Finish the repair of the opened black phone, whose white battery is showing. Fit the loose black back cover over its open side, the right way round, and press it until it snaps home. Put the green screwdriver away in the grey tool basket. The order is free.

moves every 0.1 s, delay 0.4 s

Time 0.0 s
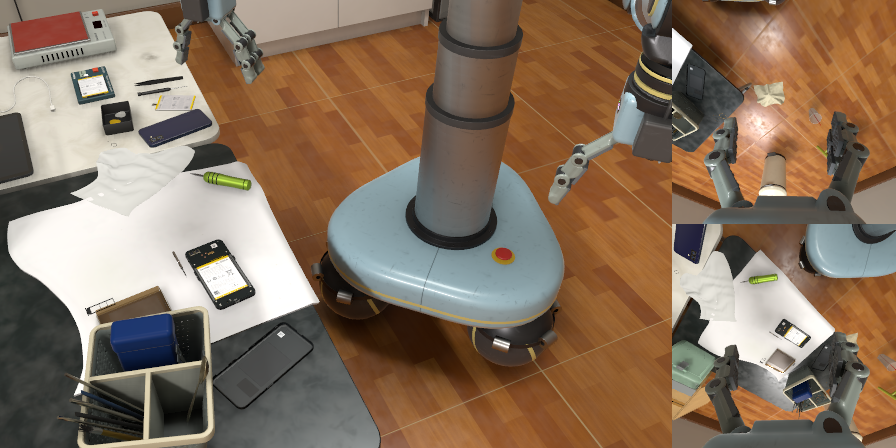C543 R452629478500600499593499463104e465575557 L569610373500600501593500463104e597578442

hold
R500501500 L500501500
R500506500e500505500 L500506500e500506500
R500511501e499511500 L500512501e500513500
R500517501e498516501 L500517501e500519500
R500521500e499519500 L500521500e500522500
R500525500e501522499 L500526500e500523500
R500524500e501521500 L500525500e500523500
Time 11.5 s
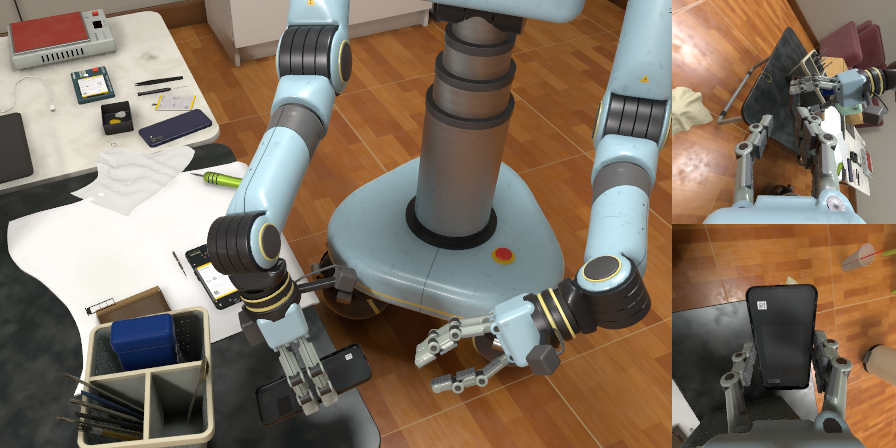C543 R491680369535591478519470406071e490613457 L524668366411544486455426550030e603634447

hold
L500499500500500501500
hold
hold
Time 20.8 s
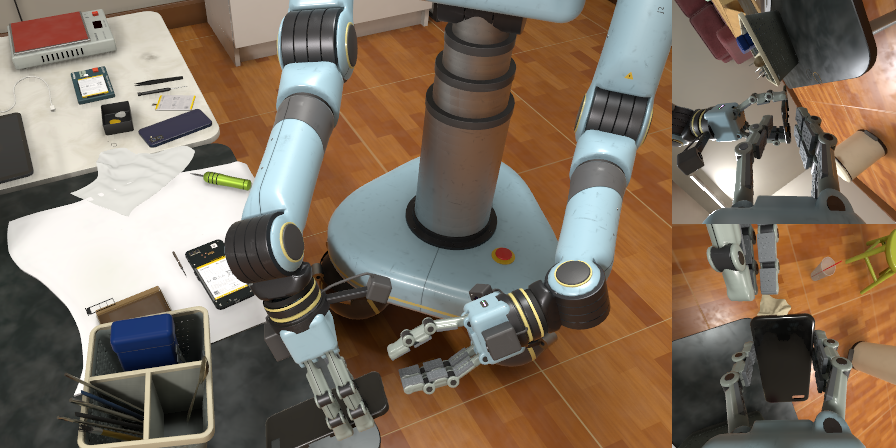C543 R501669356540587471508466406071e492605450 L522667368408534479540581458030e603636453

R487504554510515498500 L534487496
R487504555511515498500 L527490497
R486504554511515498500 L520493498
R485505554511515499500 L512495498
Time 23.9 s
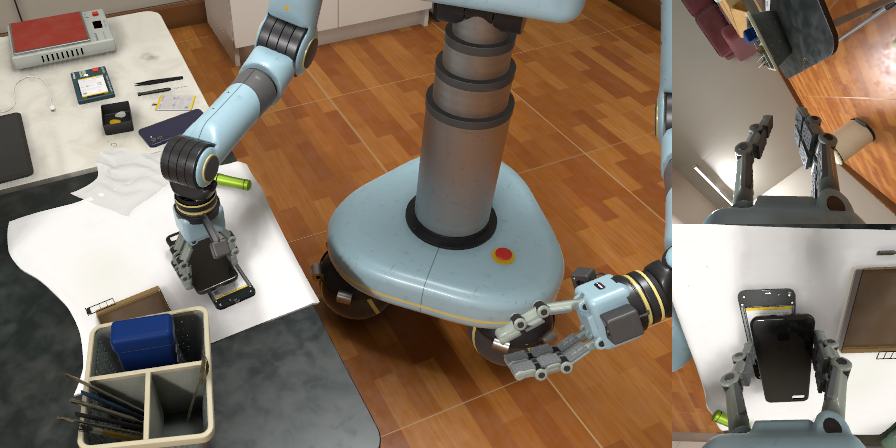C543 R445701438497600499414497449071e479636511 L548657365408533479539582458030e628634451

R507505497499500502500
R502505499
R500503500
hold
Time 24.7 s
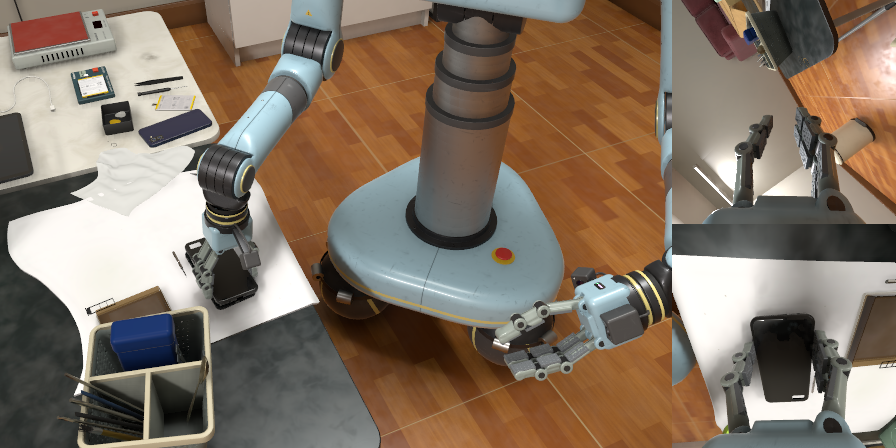C543 R452703435491600497414491450071e488638510 L548657365408533479539582458030e628634451

R500504500
R500503500
R499502500
hold
R499500501
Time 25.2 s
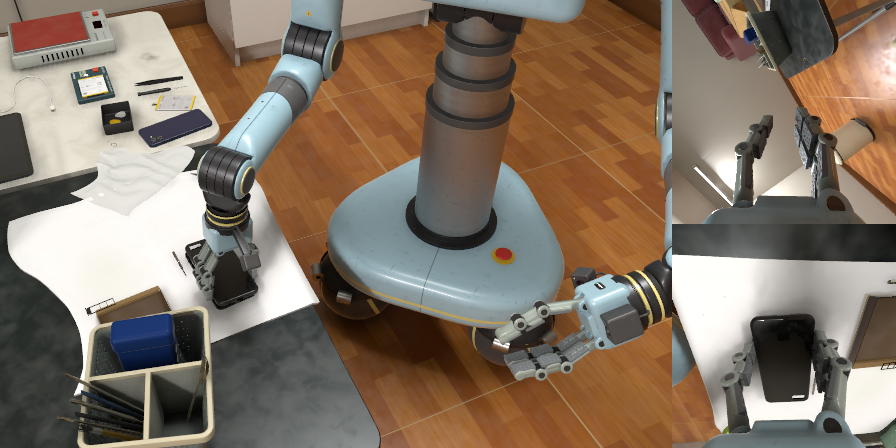C543 R452705435491600497414491450071e488638510 L548657365408533479539582458030e628634451

R498499501
R497499501501500500500
hold
R499501501500500499500
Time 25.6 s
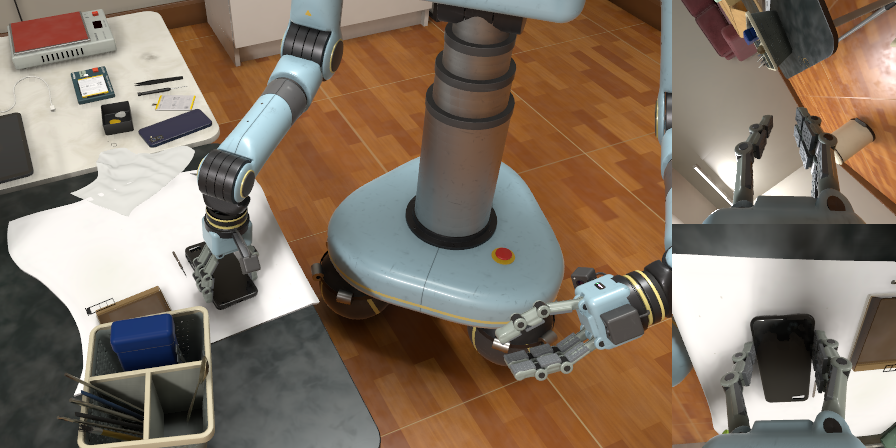C543 R452706435491600497414491450071e487638510 L548657365408533479539582458030e628634451

R499501501500500497500
R499501500501500496500
R499501500501500496500
R499501500501500497500
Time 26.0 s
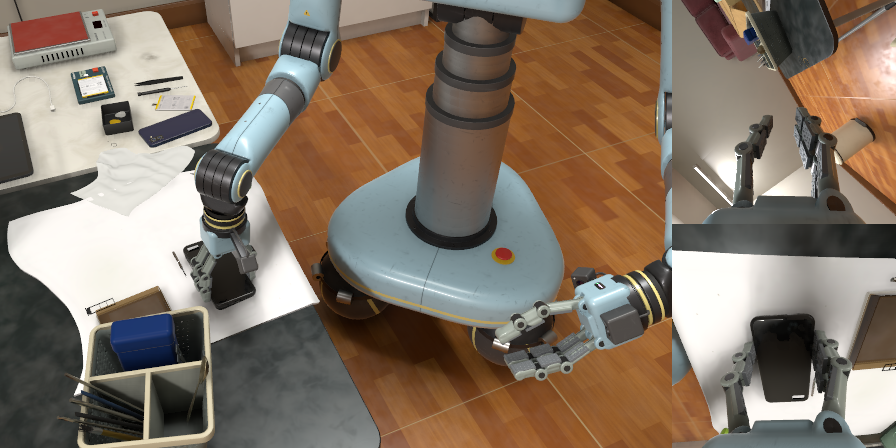C543 R451706435491600498414491450071e486637509 L548657365408533479539582458030e628634451

R499501500501500497500
R499501500
R500501500
hold
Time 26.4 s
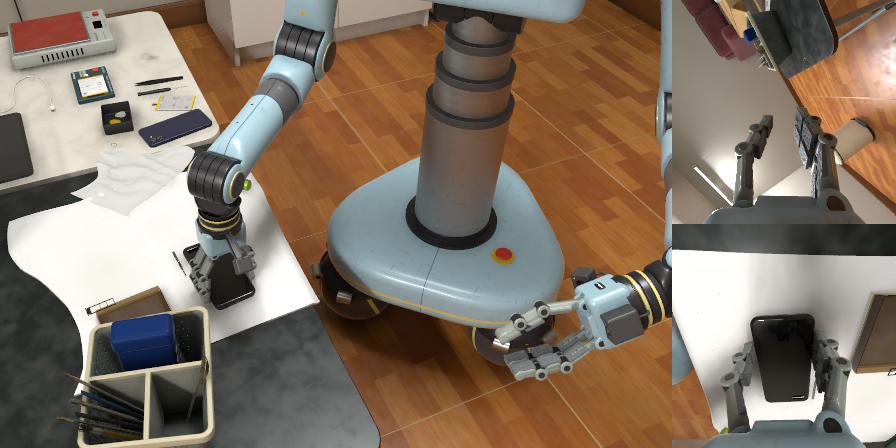C543 R451706435497600499414497450071e483637508 L548657365408533479539582458030e628634451

hold
hold
R500500500500500500510
hold
hold
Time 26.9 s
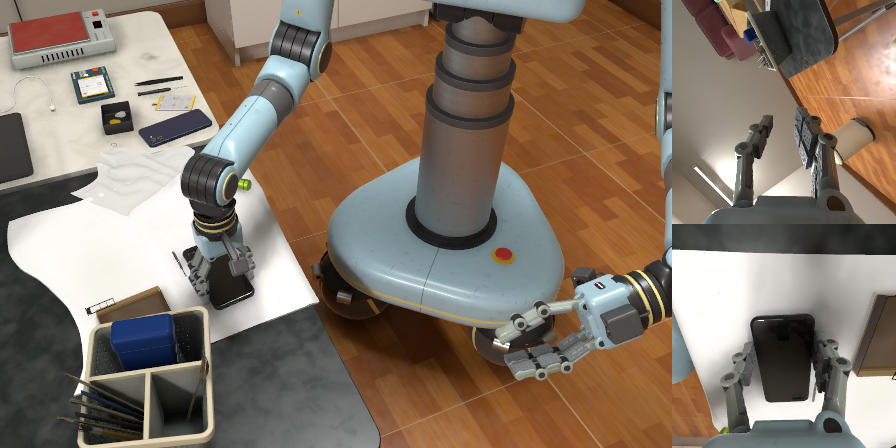C543 R450707435499600500414499450071e482637508 L548657365408533479539582458030e628634451

hold
R500498500
R500496500
R500495501
R500494501
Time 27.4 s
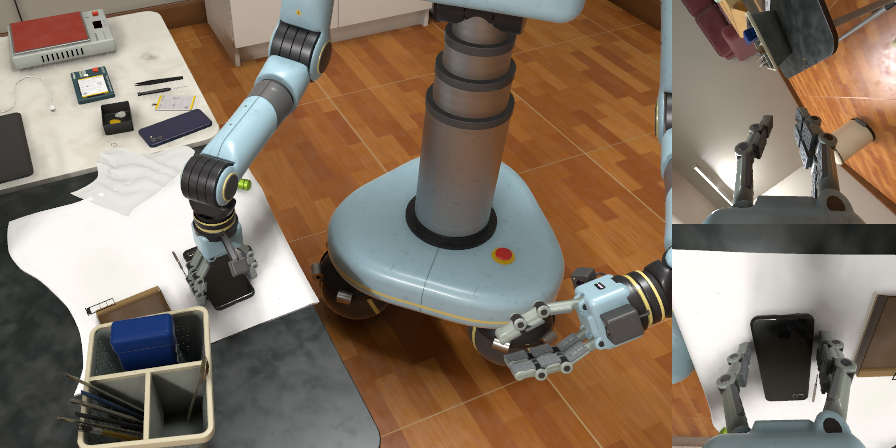C543 R450707435499600500414499450081e482637508 L548657365408533479539582458030e628634451

R500494500500500500460
R499496501500500500460
R498498503500500500460
R498499505500500500460
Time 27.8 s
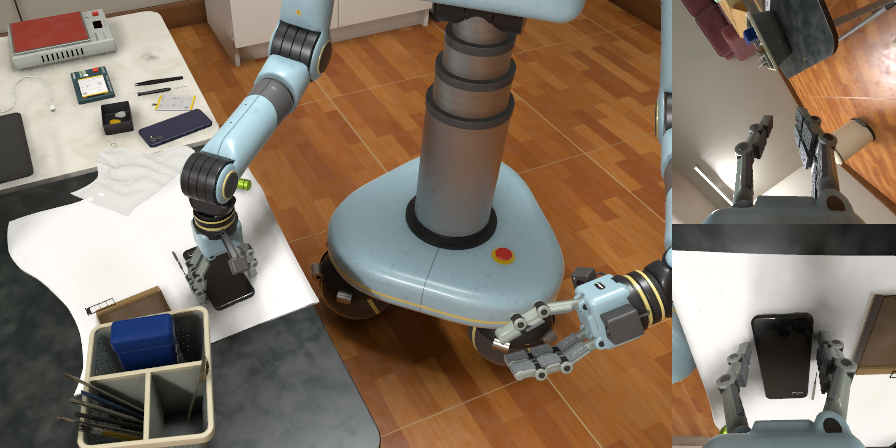C543 R450705435499600500414499450081e482637508 L548657365408533479539582458030e628634451

R497499505500500500460
R497500505500500500460
R497500505500500500468
R497500505
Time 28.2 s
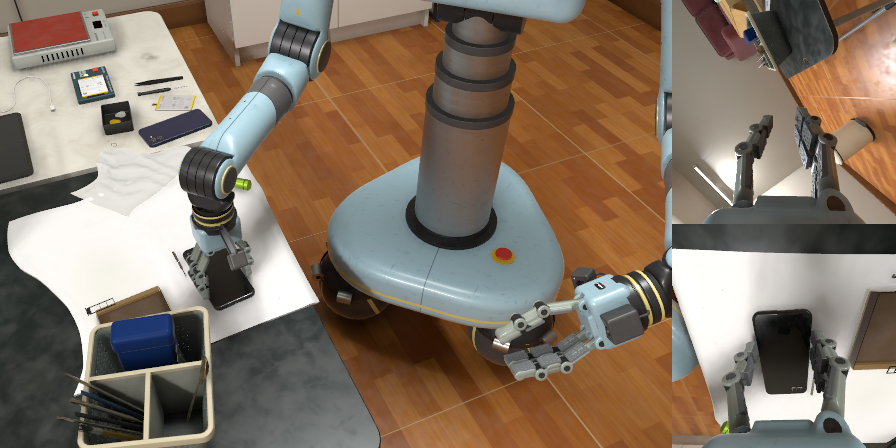C543 R450704436499600500414499449054e482637509 L548657365408533479539582458030e628634451

R497499505
R497499505
R497500505
R497500505
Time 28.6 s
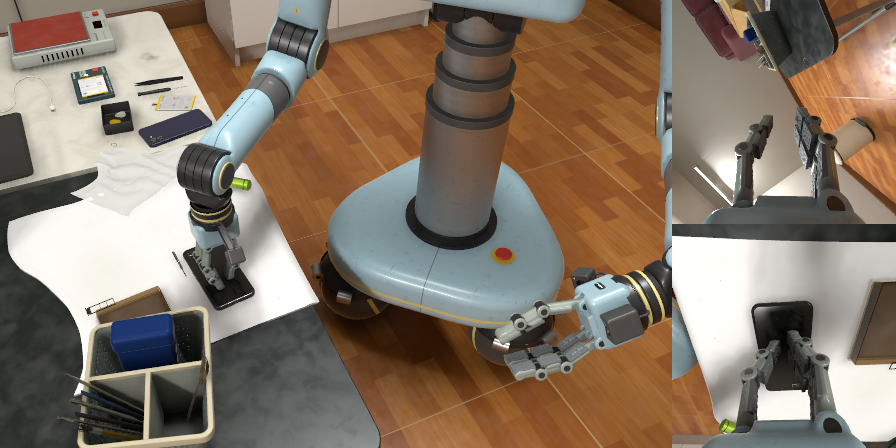C543 R449704438499600500414499449000e481637511 L548657365408533479539582458030e628634451

R497500505
R497500505
R498502503
R499503502
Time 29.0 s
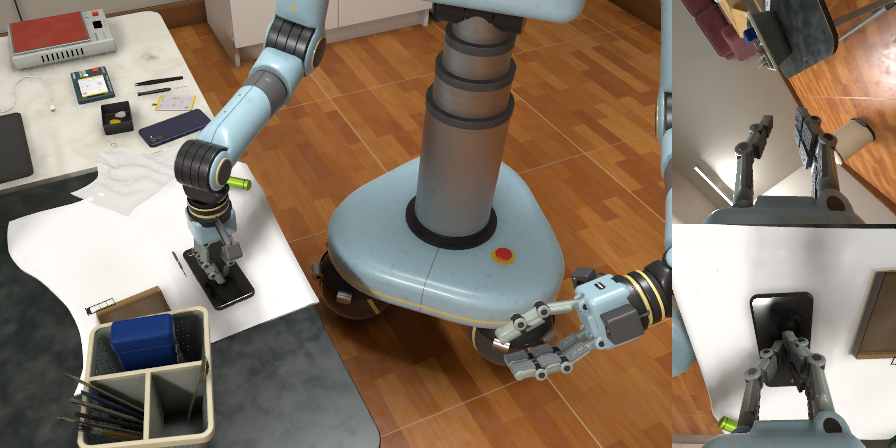C543 R447704440499600500414499449000e479637514 L548657365408533479539582458030e628634451

R500503501
R500504501
R500505501
R500506501 L500500500
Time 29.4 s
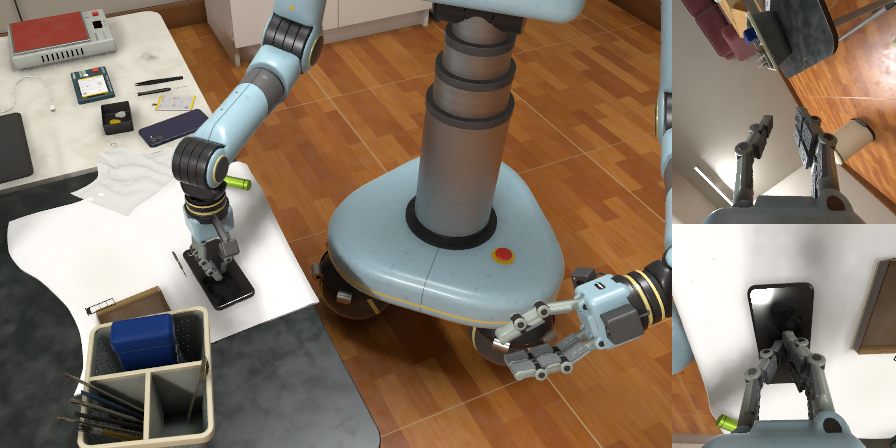C543 R446704442499600500414499449000e479636515 L548657365408533479539582458030e628634451

R500508501
R500509501
R500500500
R500500501
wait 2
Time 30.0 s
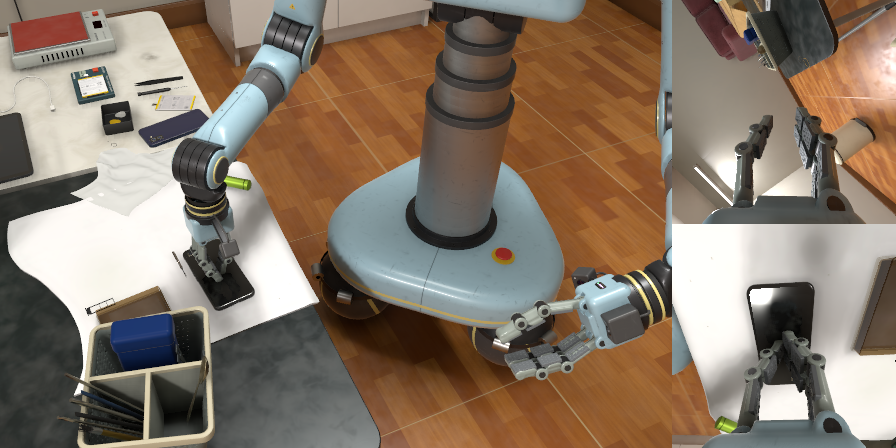C543 R446705442499600499414498449000e479636515 L548657365408533479539582458030e628634451

hold
hold
R500490504500499501500
R501480509500498501500
R505482525500493503500
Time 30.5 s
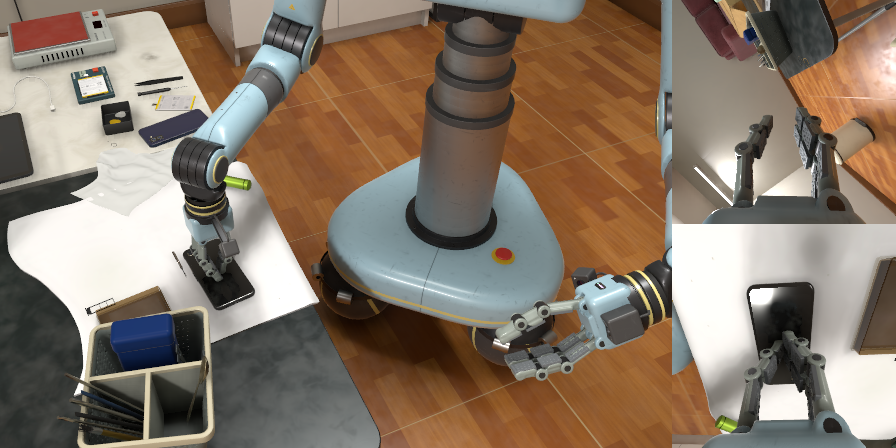C543 R446704442499600499414499449000e479636515 L548657365408533479539582458030e628634451

R507491543500488506540
R509495552499486507540
R509495553499485506540
R509496553500485506533
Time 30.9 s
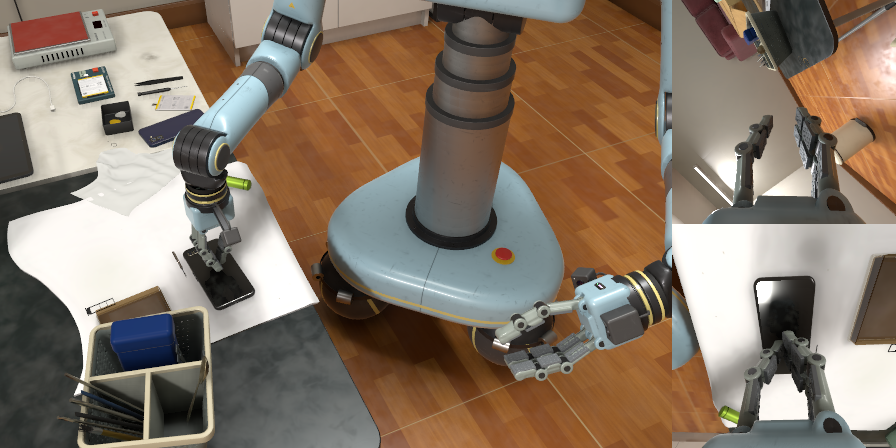C543 R447699447496600499416496445000e479636522 L548657365408533479539582458030e628634451

R509497554501484507500
R508497553502483507500
R506498551503483506500
R503501546506484505500
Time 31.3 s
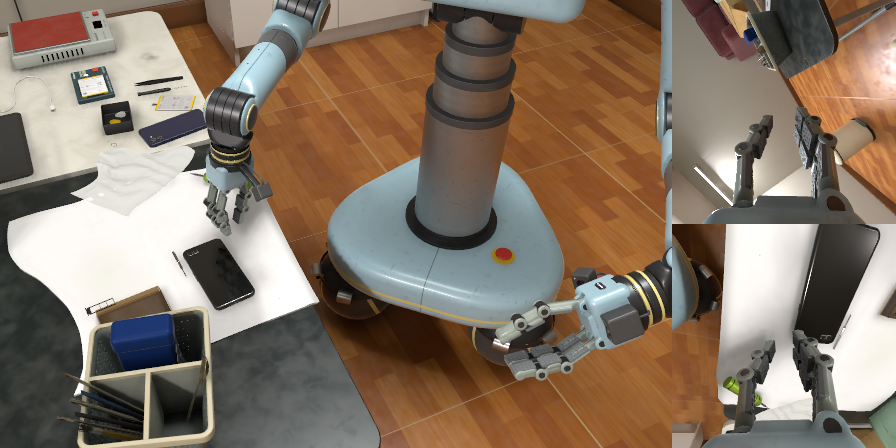C543 R451697472485599496433487427044e482632548 L548657365408533479539582458030e628634451

R500503539509484504500
R497504528510486502500
R495505520510489500500
R496504512508493500500
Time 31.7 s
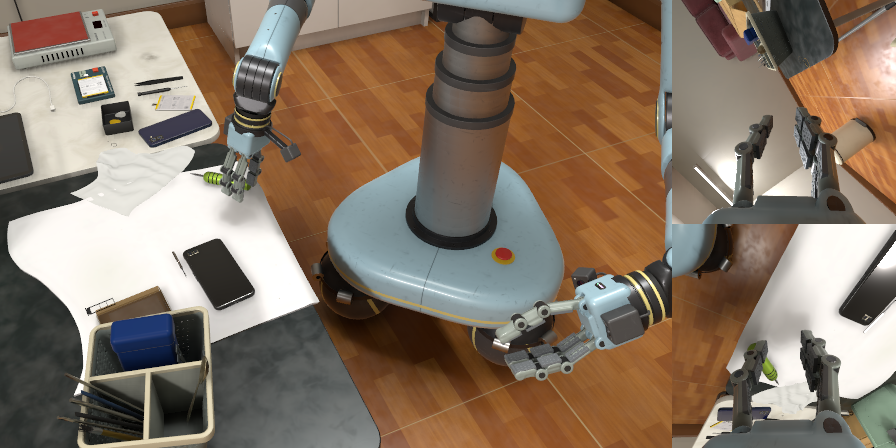C543 R454696491478598496452486414044e483620569 L548657365408533479539582458030e628634451

R497503507506495500500
hold
R499501501
hold
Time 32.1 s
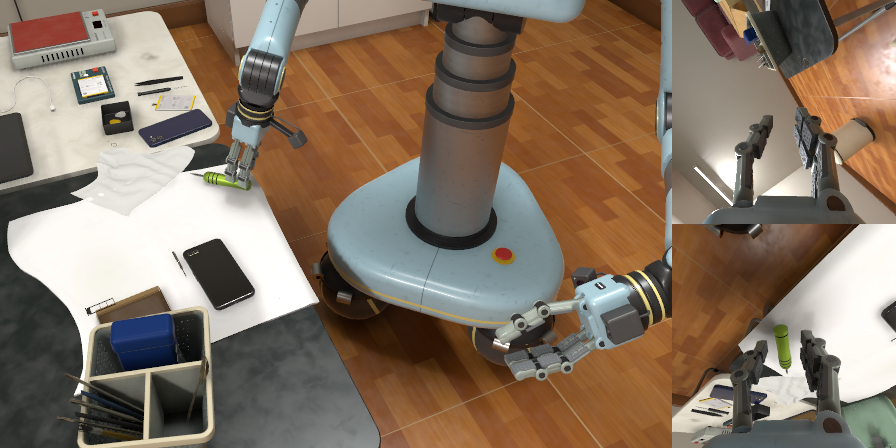C543 R452698500476597506468498405044e482618572 L548657365408533479539582458030e628634451

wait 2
R500501500
R501503500
R501504499
R500505499500499500500
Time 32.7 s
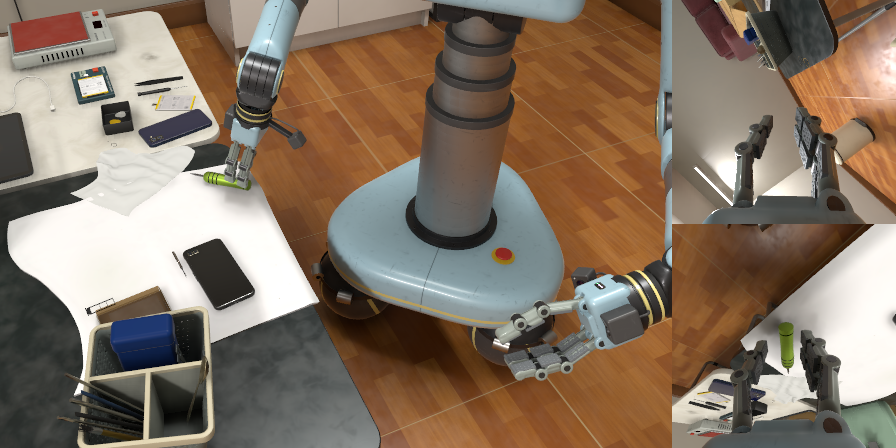C543 R452699501477597507470500405044e482618571 L548657365408533479539582458030e628634451

R500506499
R500506499
R500505499
R500505500
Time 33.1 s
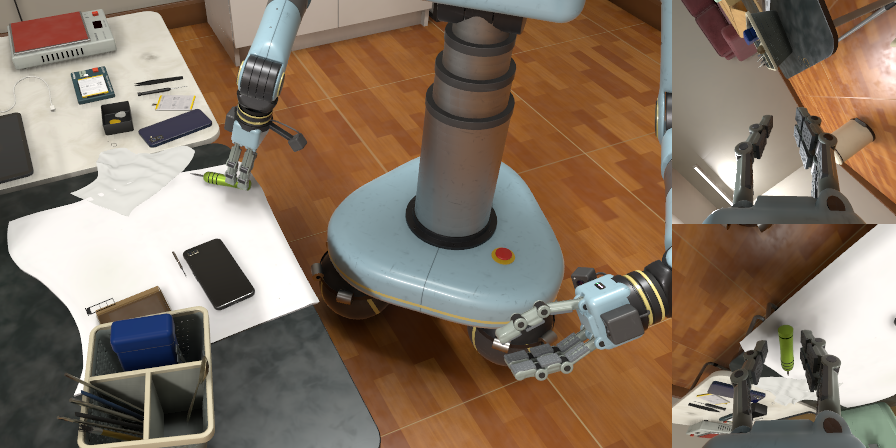C543 R452701501477597507470500405044e483619570 L548657365408533479539582458030e628634451

R500505500
R500505500
R500505500
R500504500
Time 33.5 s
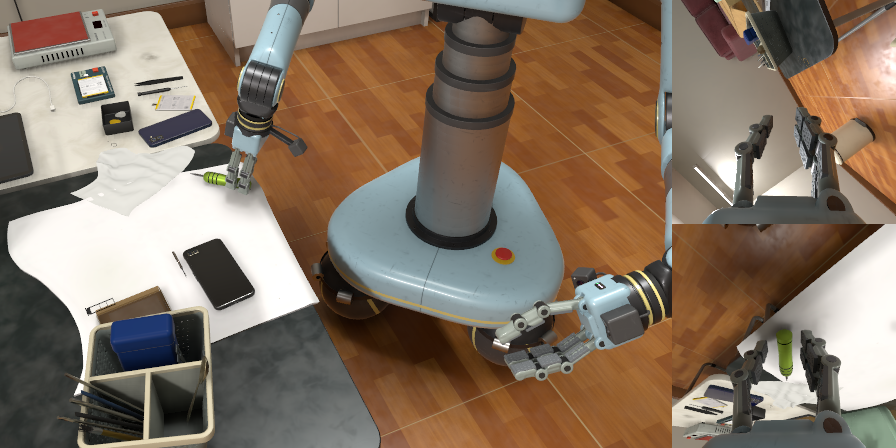C543 R452703500477597507470500405044e484620569 L548657365408533479539582458030e628634451

R500503500
R500503500
R500504500
R500499501
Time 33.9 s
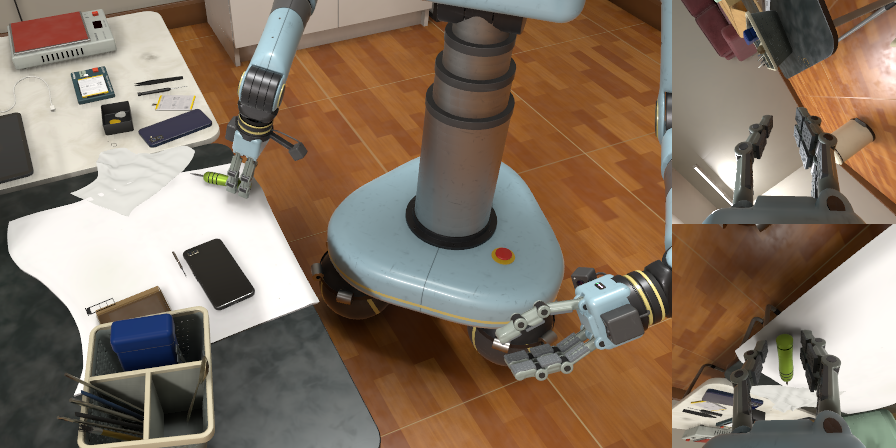C543 R452705500476597507470500405044e485621568 L548657365408533479539582458030e628634451

R501499502
hold
hold
R500500500
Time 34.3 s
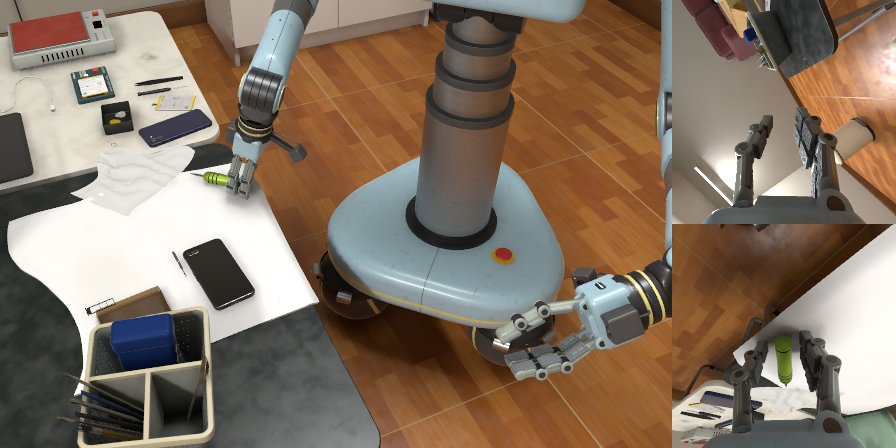C543 R452706500476597507470499405043e485621568 L548657365408533479539582458030e628634451

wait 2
R500498500
R500498500501500499468
hold
R500499500500500500500
hold
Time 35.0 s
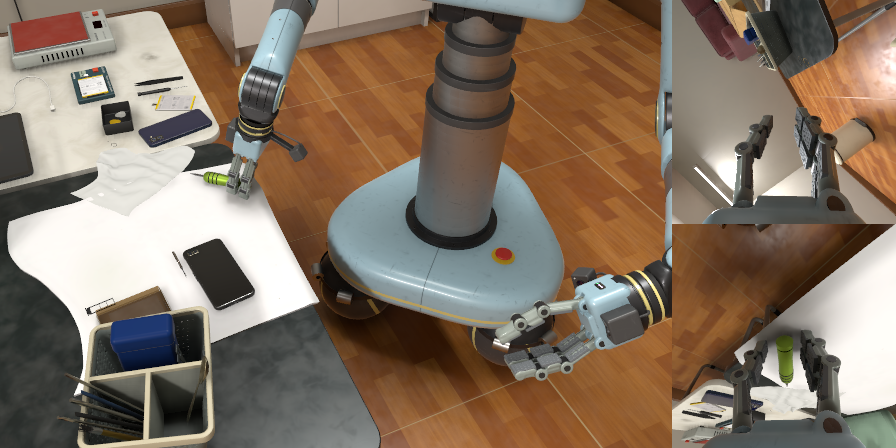C543 R452705500477597507470500405044e485621568 L548657365408533479539582458030e628634451

hold
hold
R500500500
hold
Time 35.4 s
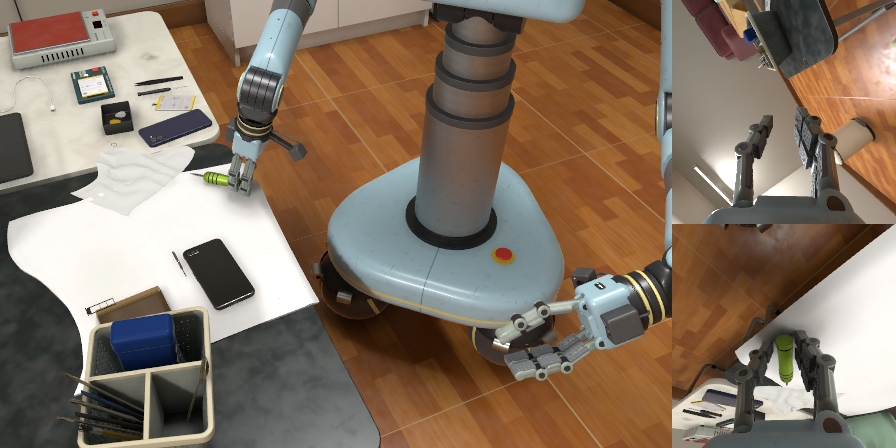C543 R452705500477597508470500405022e485621568 L548657365408533479539582458030e628634451

hold
hold
R500491499
R500482496499501500500
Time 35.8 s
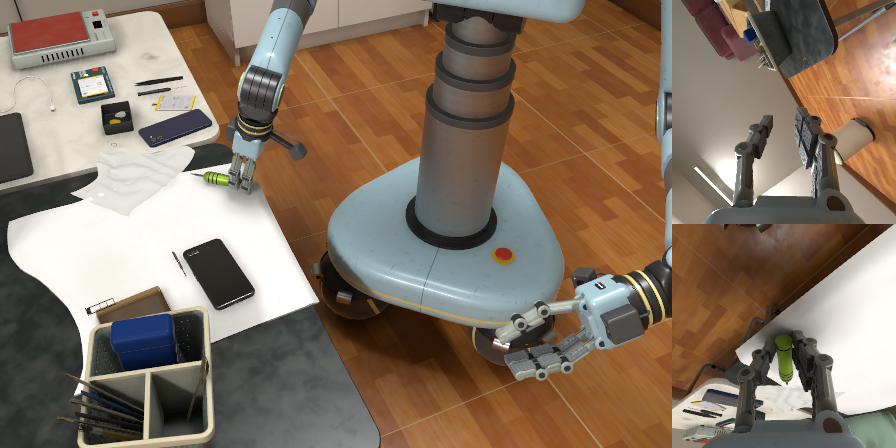C543 R452705500477597508470500405022e485621568 L548657365408533479539582458030e628634451

R500480482495505500500
R500482466491509500500
R499483455489512499500
R499483450487513499500
R499483449486513499500
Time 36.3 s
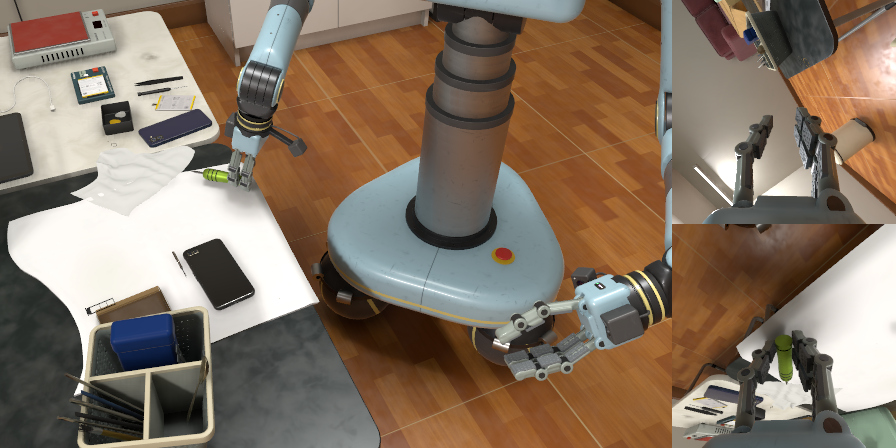C543 R452700499477597506469499405021e483620569 L548657365408533479539582458030e628634451

R500483448486513499500
R500482448486513499500
R500482447486513499500
R500481447485513498500
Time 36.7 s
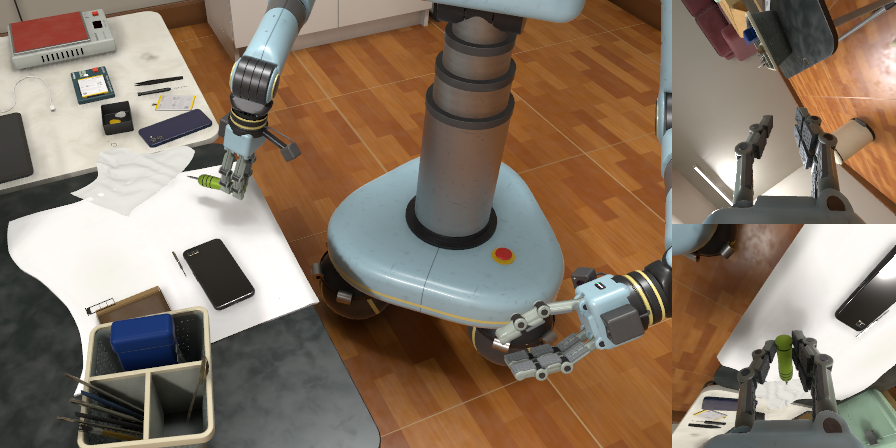C543 R451693479478597494452484414021e484627558 L548657365408533479539582458030e628634451

R500480448485512497500
R500479449486511497500
R500478449486510498500
R501477449486509498500
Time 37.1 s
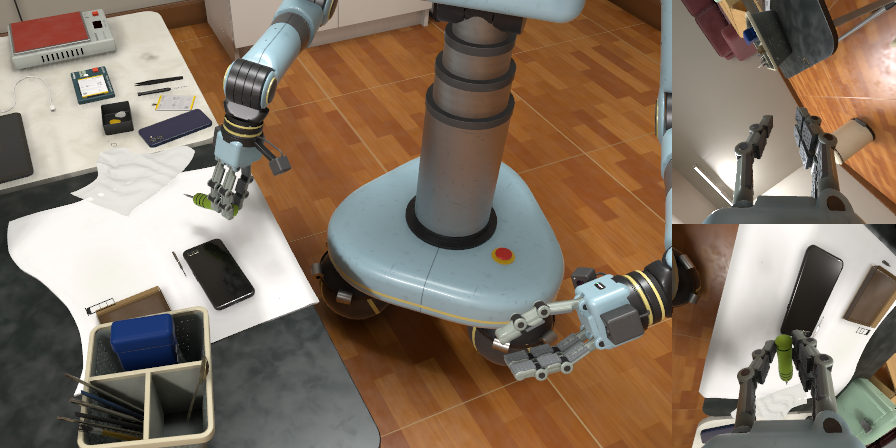C543 R451685456477595478436469430021e488634544 L548657365408533479539582458030e628634451

R501476450486509497500
R501475450486508497500
R501474450486508498500
R502472451487507498500
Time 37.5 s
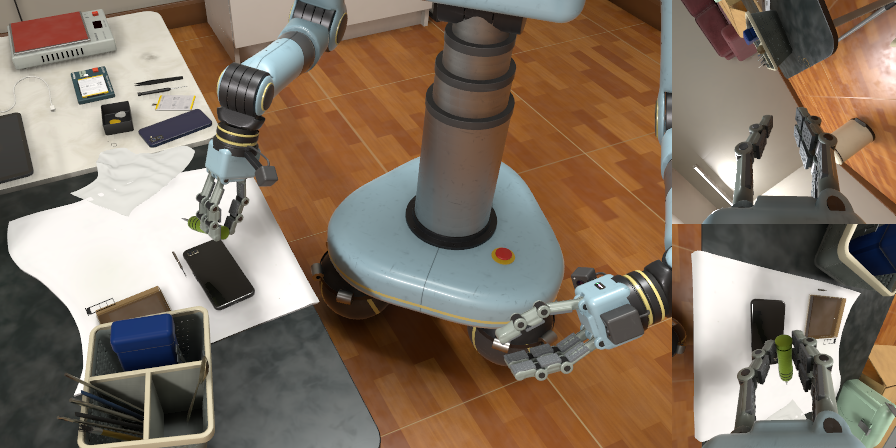C543 R451675431476589461424458451021e491638528 L548657365408533479539582458030e628634451

R502471452487505498500
R502470453487504498500
R502470454488504498500
R502470454488504498500
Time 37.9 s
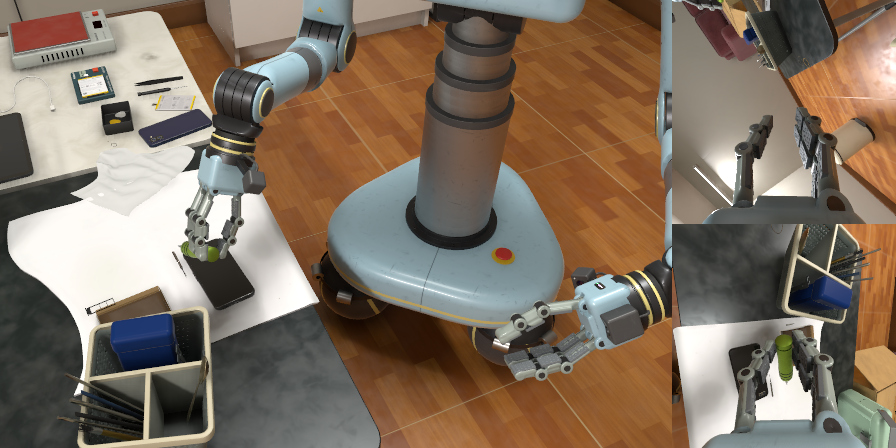C543 R451663409474581447417453470021e495638512 L548657365408533479539582458030e628634451

R502471453487504497500
R501476452486504495500
R500482452486505492500
R499493456487506489500
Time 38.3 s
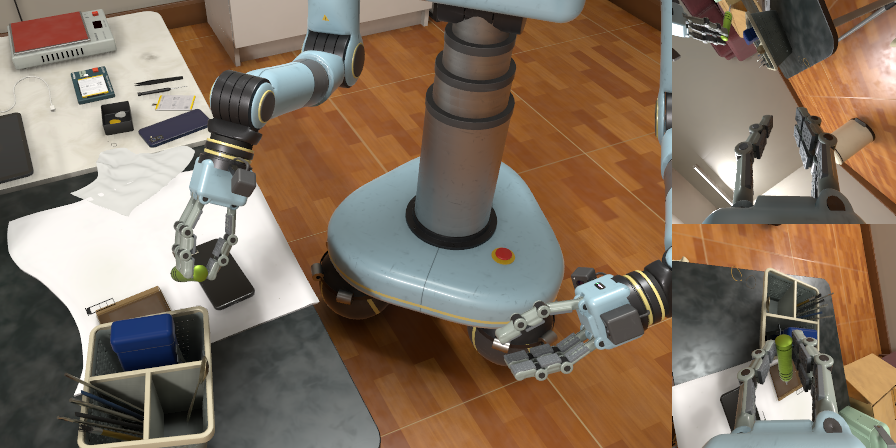C543 R452651389473571435414452484021e497636496 L548657365408533479539582458030e628634451

R498502462488506486500
R496509467489506485500
R495512470490506485500
R496512474491505486500
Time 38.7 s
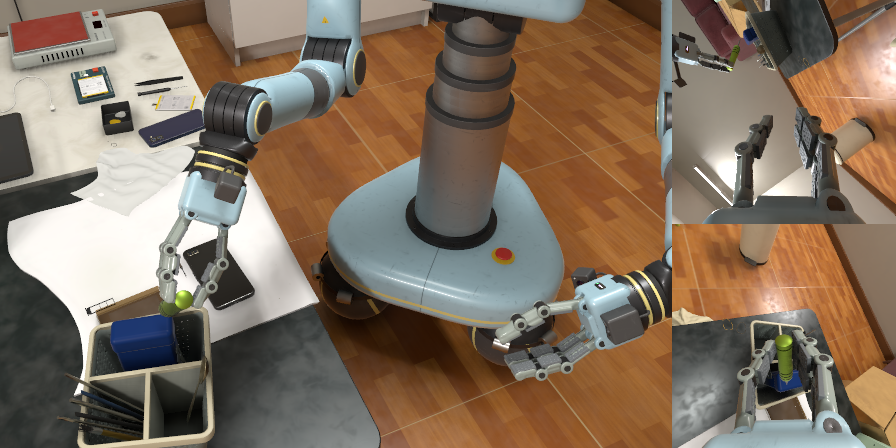C543 R452643368475560424408461500021e495631483 L548657365408533479539582458030e628634451

R496510479493504488500
R497508485495503491500
R498506490496503494500
R498504495
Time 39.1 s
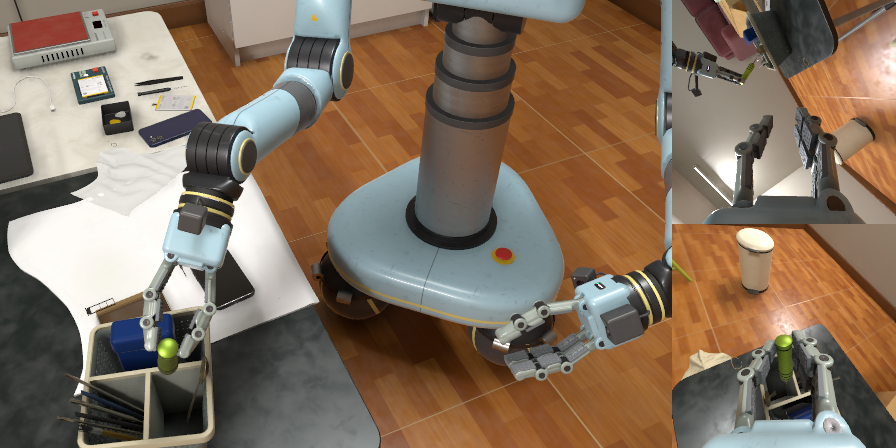C543 R450647355480554418403480511021e489627476 L548657365408533479539582458030e628634451

hold
R500500501
hold
hold
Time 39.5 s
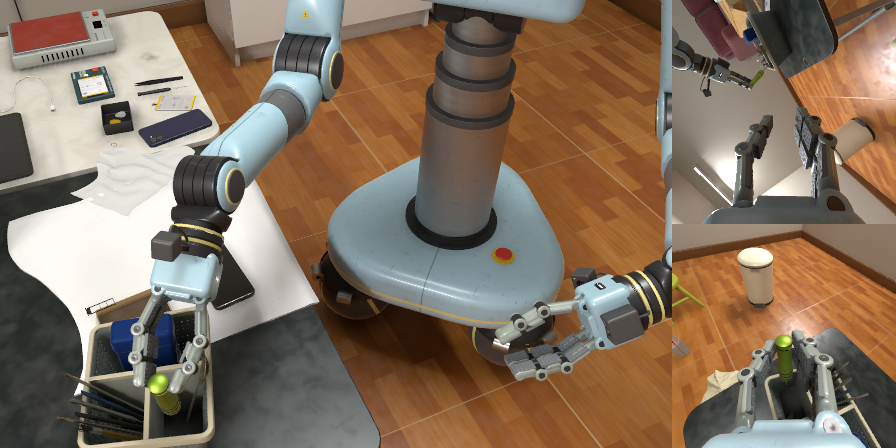C543 R450649349482550415402493517021e487625473 L548657365408533479539582458030e628634451

hold
R499510504500499499500
R499521508
R499532511
R500537512
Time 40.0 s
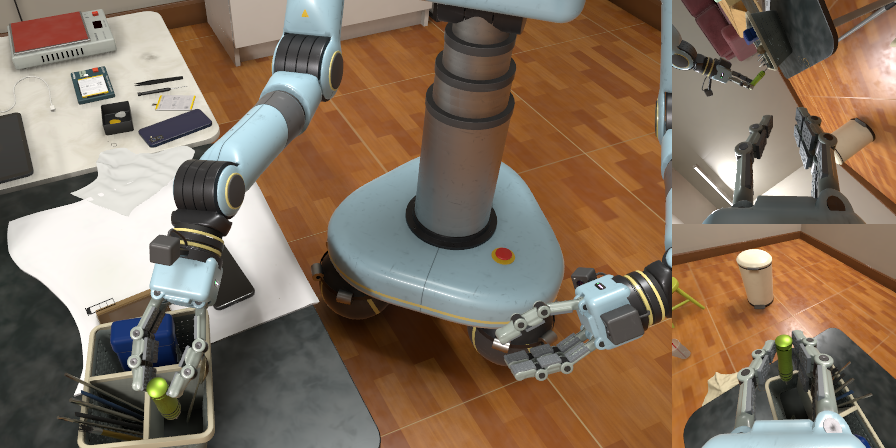C543 R449650349482550415402493517021e487625473 L548657365408533479539582458030e628634451

R500537512
R500533511
R499525509
R499517506
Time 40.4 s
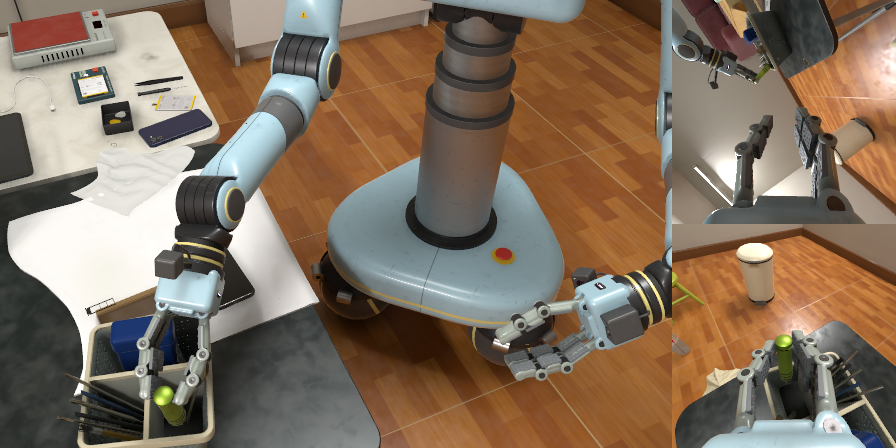C543 R449662353483550415401494516021e486627476 L548657365408533479539582458030e628634451

R500509503
hold
hold
R500499500
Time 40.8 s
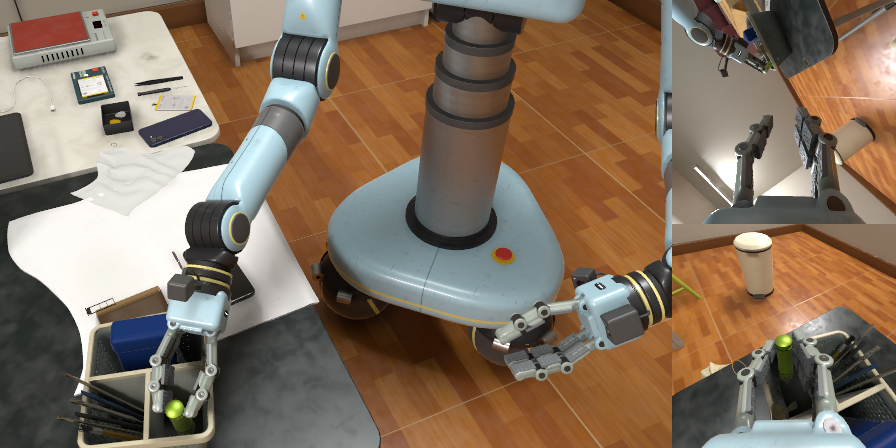C543 R449674356483550415401494516021e486628478 L548657365408533479539582458030e628634451

hold
R500502501
R500504502
R500504502
R500504502
R500504502
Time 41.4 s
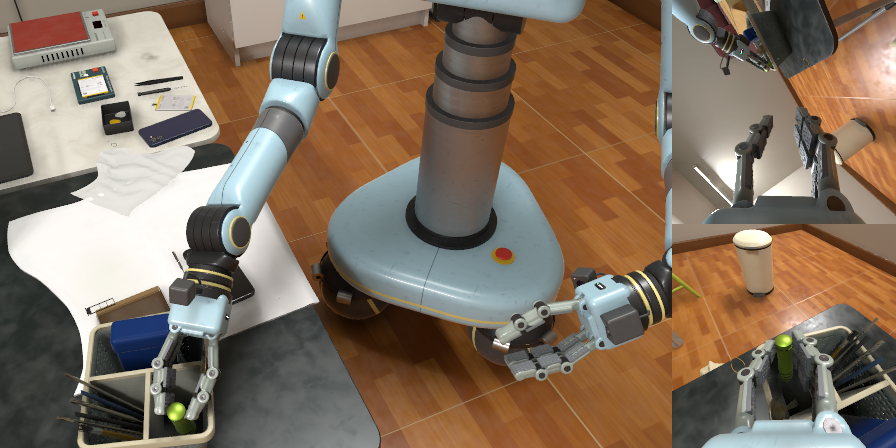C543 R449675356483550415401494516021e485628478 L548657365408533479539582458030e628634451

R500504501
R500503501
R500502501
R500503502
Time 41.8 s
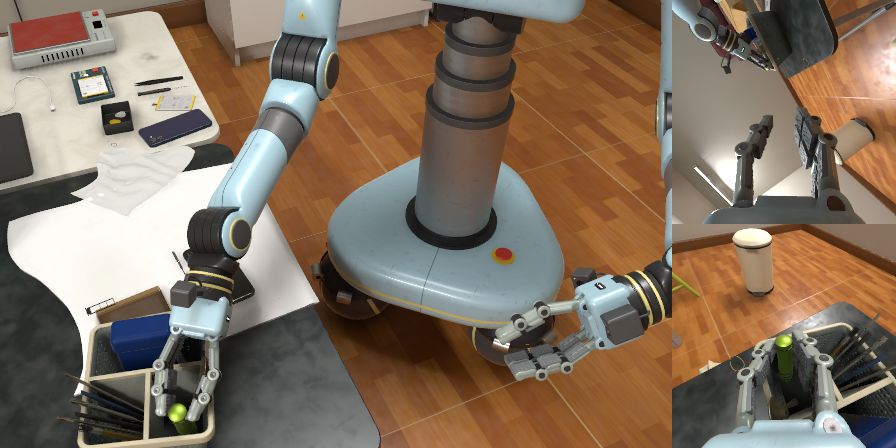C543 R449677357483550415401494516021e485628478 L548657365408533479539582458030e628634451

R500503501
hold
hold
R500500501500499500510
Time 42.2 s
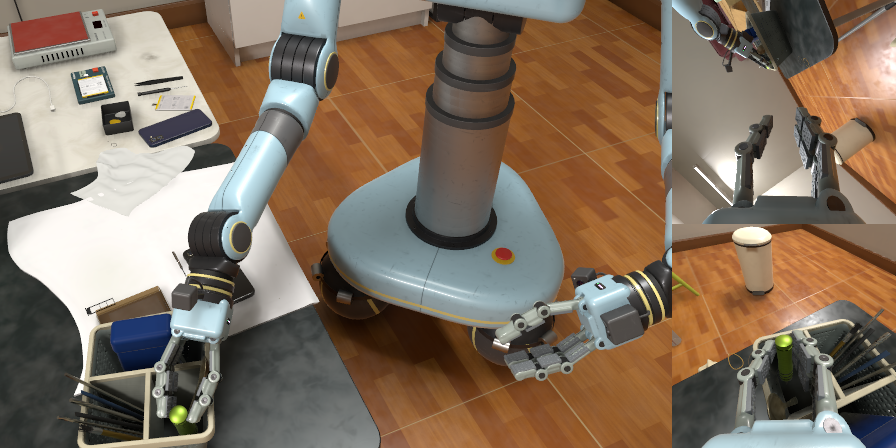C543 R449679357483550415402494516021e485628478 L548657365408533479539582458030e628634451

R500500501500499500509
hold
hold
R501498499
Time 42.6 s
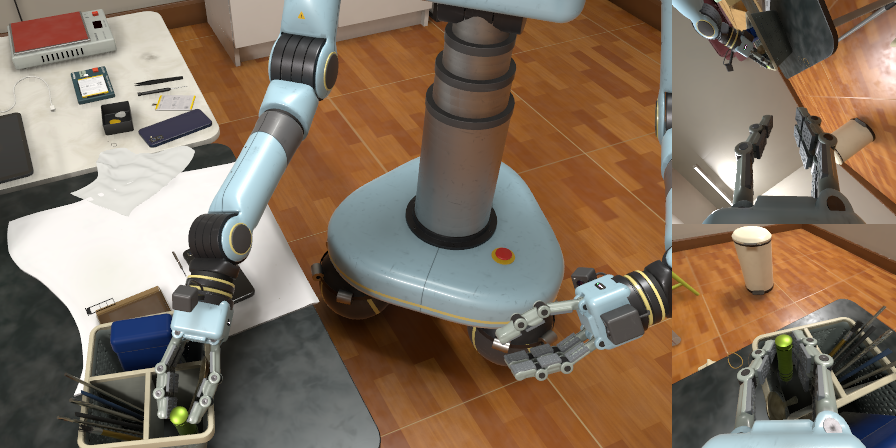C543 R449679358483550415401494516022e485628478 L548657365408533479539582458030e628634451

R501492498
R500485497
R501477501
R502471506
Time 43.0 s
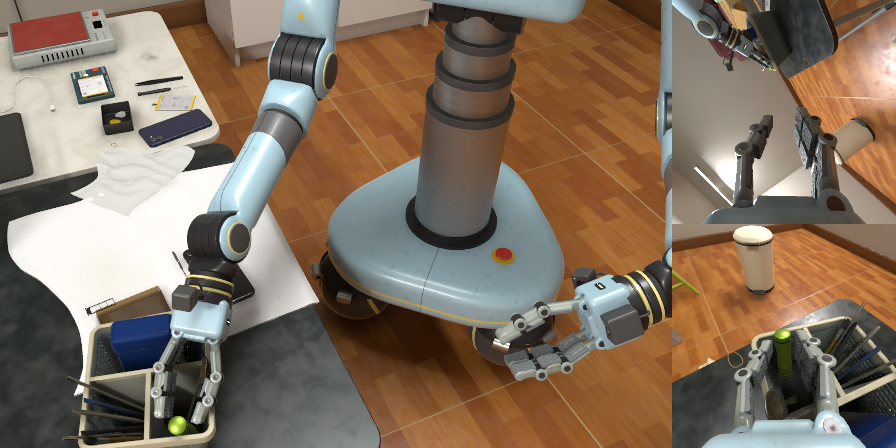C543 R449679358484550415401494515031e485628478 L548657365408533479539582458030e628634451

R503470511
R502473513
R502479512
R501485508
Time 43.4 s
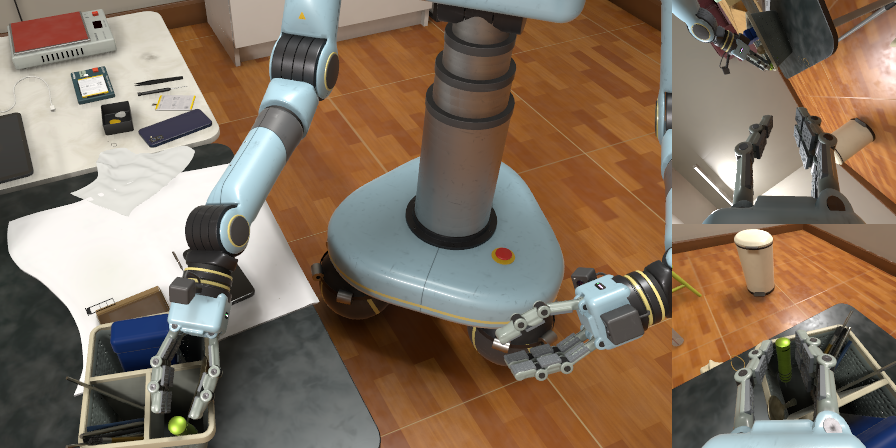C543 R449670358484550415401494515031e486630481 L548657365408533479539582458030e628634451

R500492504
hold
hold
hold
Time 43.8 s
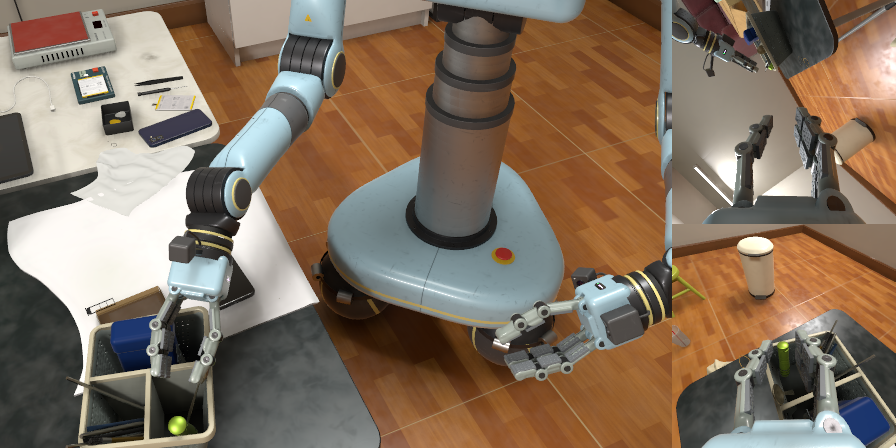C543 R450661363484550415401494515031e488632487 L548657365408533479539582458030e628634451

hold
hold
hold
hold
